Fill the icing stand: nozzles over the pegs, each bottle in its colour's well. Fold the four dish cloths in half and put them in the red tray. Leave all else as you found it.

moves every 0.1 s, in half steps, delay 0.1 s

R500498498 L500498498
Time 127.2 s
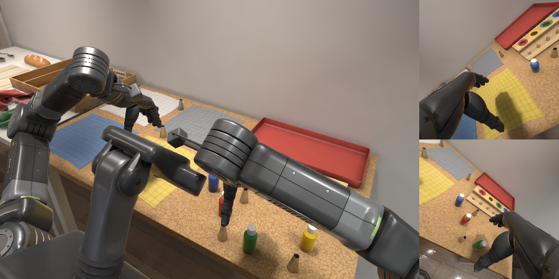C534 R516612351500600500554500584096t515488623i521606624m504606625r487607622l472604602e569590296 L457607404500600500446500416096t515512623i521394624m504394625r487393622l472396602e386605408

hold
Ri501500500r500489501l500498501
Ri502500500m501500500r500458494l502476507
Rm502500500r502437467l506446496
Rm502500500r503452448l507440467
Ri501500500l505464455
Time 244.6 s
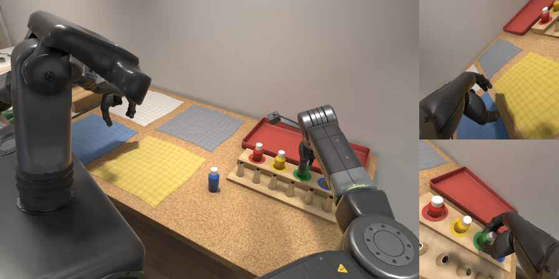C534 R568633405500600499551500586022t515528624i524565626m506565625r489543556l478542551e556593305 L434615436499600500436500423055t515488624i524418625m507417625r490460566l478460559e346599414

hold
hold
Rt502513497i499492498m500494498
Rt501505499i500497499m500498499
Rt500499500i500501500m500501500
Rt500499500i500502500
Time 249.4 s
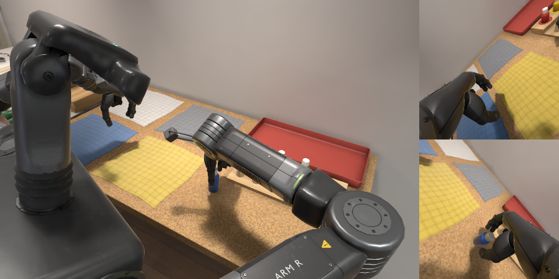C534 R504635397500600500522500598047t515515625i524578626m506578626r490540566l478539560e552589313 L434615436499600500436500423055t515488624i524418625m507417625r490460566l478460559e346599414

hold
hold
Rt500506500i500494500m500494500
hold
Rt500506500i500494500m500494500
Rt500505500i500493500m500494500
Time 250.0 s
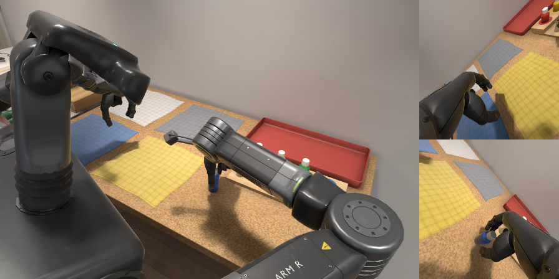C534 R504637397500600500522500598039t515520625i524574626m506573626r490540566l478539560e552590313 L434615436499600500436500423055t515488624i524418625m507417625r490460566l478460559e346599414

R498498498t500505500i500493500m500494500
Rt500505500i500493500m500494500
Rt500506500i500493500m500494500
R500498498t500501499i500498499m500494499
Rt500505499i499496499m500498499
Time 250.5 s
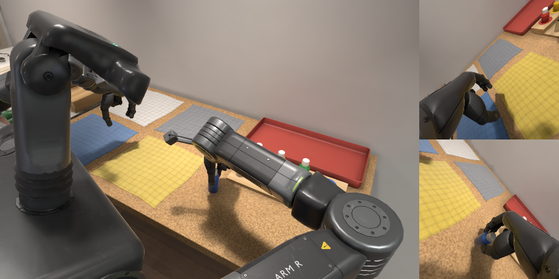C534 R504637397500600500522500598024t515525625i524565626m506565626r490540566l478539560e552590313 L434615436499600500436500423055t515488624i524418625m507417625r490460566l478460559e346599414

Rt501513497i499493498m500497498r500500498l500501499
Rt501517496i499492498m500496498r500500497l501500497
Rt502515496m500495498l501501497
Ri498491498m500494498r500500497
Rr500500497l501501498
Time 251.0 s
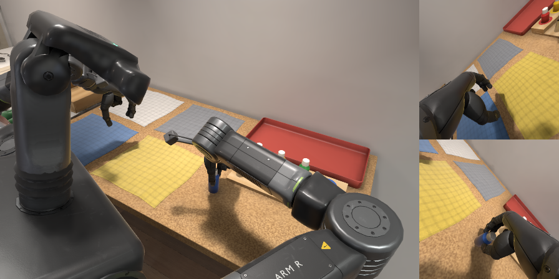C534 R504637397500600500522500598022t515527625i525564626m506564625r490540563l479539557e552590313 L434615436499600500436500423055t515488624i524418625m507417625r490460566l478460559e346599414

Rl500500498
Rr500500497l500500498
hold
Rr500501497l500501498
R500490498
R500480498
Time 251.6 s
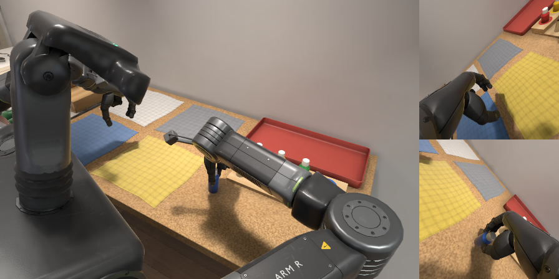C534 R504637397500600500522500598022t515527624i524564626m506564625r490540559l478540553e552590313 L434615436499600500436500423055t515488624i524418625m507417625r490460566l478460559e346599414

R500468498r500501498l500501498
R499460496
R499452496
R500442498r500502499
R506434499500502500500e494460497
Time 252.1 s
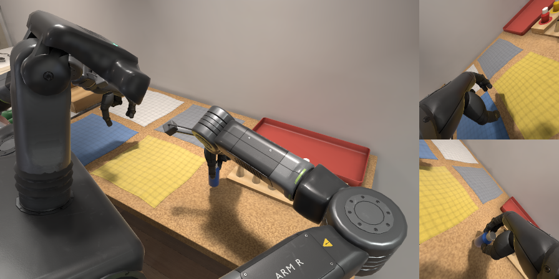C534 R504630397500600500522500598022t515527624i524564626m506564625r490542556l478542551e552586313 L434615436499600500436500423055t515488624i524418625m507417625r490460566l478460559e346599414

R517432497500504500500
R537440496500506500500
R559452498500508500500
R578472497500510500500
R584488496500510500500
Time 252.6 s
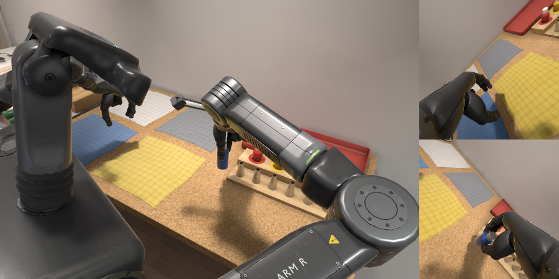C534 R511614397500600500526500597022t515527624i524564626m506564625r490543555l478542551e552579310 L433615436499600500436500423055t515488624i524418625m507417625r490460566l478460559e347599415

R586496496500512500500
R585498498500514500500
R587496498500514500500e510504475
R586498496500514498500e508500479
R586496496500514498500e507504481
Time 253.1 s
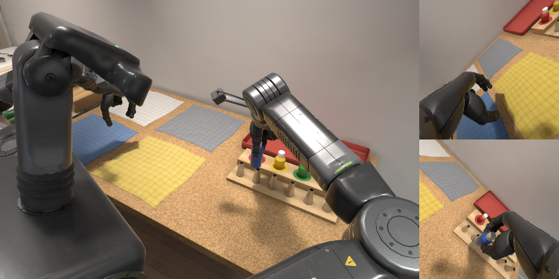C534 R534613397500600500536500593022t515527624i524564626m506564625r490543555l478542551e555581302 L434615436499600500436500423055t515488624i524418625m507417625r490460566l478460559e347599414

R586498496502514500500e506506487
R585498498502514500500
R584498498500514498500i498490497
R586498496500514498500i498491497
R586498496500514500500
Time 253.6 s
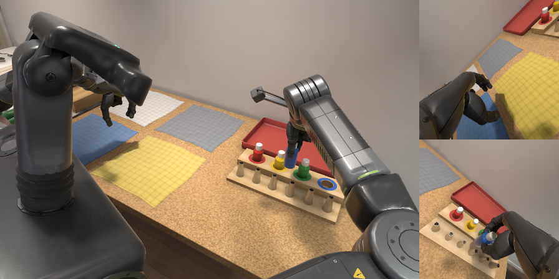C534 R556613397500600500547500588022t515527624i524564626m506564625r490543555l478542551e557582299 L434615436499600500436500423055t515488624i524418625m507417625r490460566l478460559e347599414

R586498496500512500500i499491497
R582500497500512500500t501516496i499490497
R571510498502510498500t502517496i498489497m499493498
R559520498502508498500t502519495m499492497
R539534496500506498500e502512500
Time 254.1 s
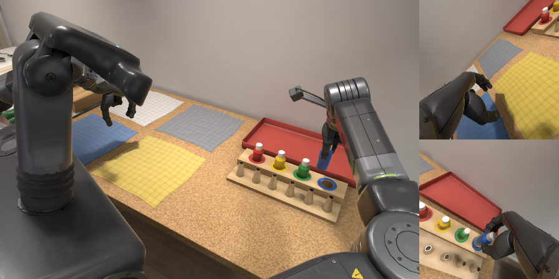C534 R577614397500600500557500582022t515527624i524564626m506564625r490543555l478542551e557584300 L434615436499600500436500423055t515488624i524418625m507417625r490460566l478460559e346599414

R519542497500504500500t501513497i499491497m500495498
R505540497
R501534496
R499526496500502498500
R498518498
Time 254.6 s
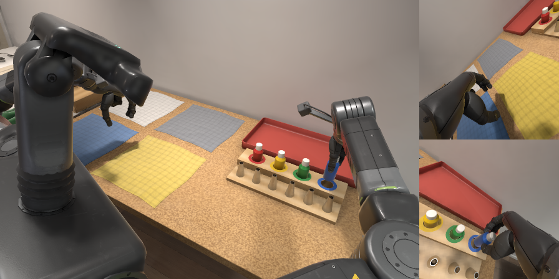C534 R583624396500600500559500581022t515526625i525564626m506563625r490543555l478542551e558589299 L434615436499600500436500423055t515488624i524418625m507417625r490460566l478460559e346600414

R498508498
hold
hold
hold
R500502498
R501504496
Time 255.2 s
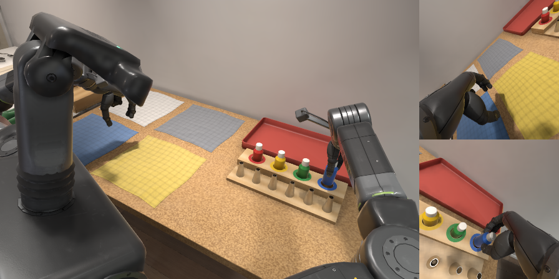C534 R583626396501600500560500580022t515526625i525564626m506563625r490543555l478542551e558590299 L434615436499600500436500423055t515488624i524418625m507417625r490460566l478460559e346600414

R501506496
R501508496
R500510498
R500510498
R500512498
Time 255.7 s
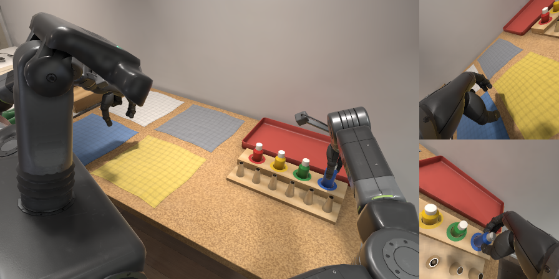C534 R583629396501600500560500580022t515526625i525564626m506563625r490543555l478542551e558591299 L434615436499600500436500423055t515488624i524418625m507417625r490460566l478460559e347600414

R498512498
R498512498
R501508496
R501508496
R500504498
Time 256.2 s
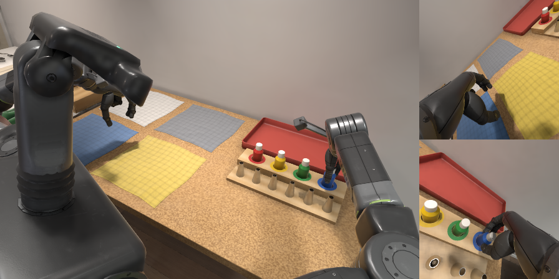C534 R583632396501600500560500580022t515526625i525564626m506563625r490543555l478542551e559593298 L434615436499600500436500423055t515488624i524418625m507417625r490460566l478460559e347600414

R498502498
hold
hold
hold
Rt501507499i499496499m500497499
Rt501500500i500499500m500499500
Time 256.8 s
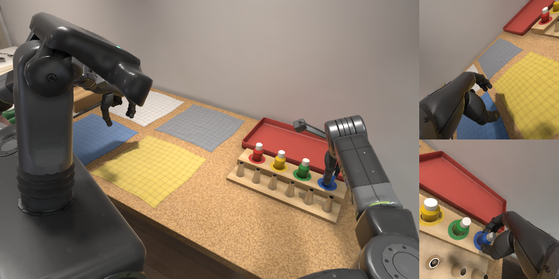C534 R583633396501600500560500580022t515526625i525564626m506563625r490543555l478542551e559594298 L434615436499600500436500423055t515488624i524418625m507417625r490460566l478460559e347600414

Rt500499500i500501500m500501500
Rt500499500i500502500m500502500
Rt500499500i500502500m500503500
Rt500498500i500503500m500503500
Rt500493500i500509500m500509500r500498504l500499503
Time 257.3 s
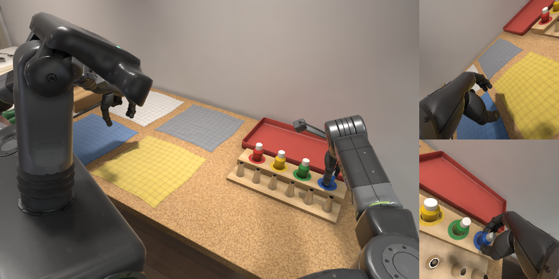C534 R583633396501600500560500580027t515524625i525566626m506566626r490543555l478542551e559594298 L434615436499600500436500423055t515488624i524418625m507417625r490460566l478460559e346600414

Rt500490499i499512499m500512499r500499503
Rt500494499r500498506l501498506
hold
Ri500501500l500500503
Rr500500502l500500502
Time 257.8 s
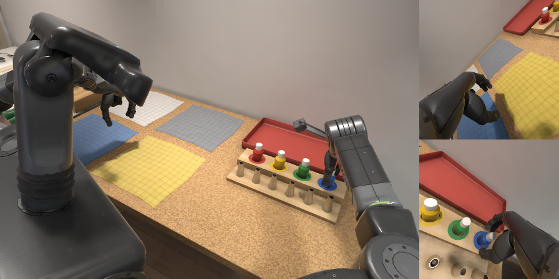C534 R583633396501600500560500580048t515515624i524579625m506578625r490541562l479539557e559594298 L434615436499600500436500423055t515488624i524418625m507417625r490460566l478460559e347599414

Rr500500502
Rr500500502
Rr500500502l501500501
hold
Rr500500501
R500496498
R500486498
R500472498
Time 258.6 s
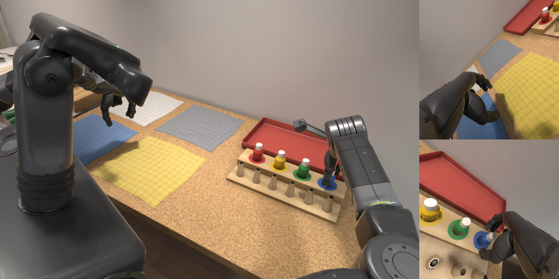C534 R583633396501600500560500580048t515515624i524579625m506579625r490540566l479539559e559594298 L434615436499600500436500423055t515488624i524418625m507417625r490460566l478460559e347599414

R498458498
R498450498e495472503
R494440497e493466505
R486434498e493466507
R459440501e493470507
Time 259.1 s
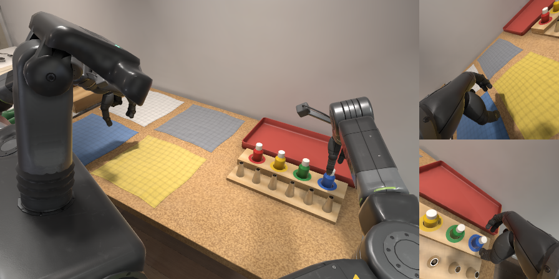C534 R582621396501600500560500580048t515515624i524579625m506579625r490540566l479539559e558588299 L434615436499600500436500423055t515488624i524418625m507417625r490460566l478460559e346599414

R432458505e493476503
R410476507500498500500
R397492507t500497500i500503500m501503500
R391500508500496502500t500496500i500504500m501504500
R393500509500494502500i500503500
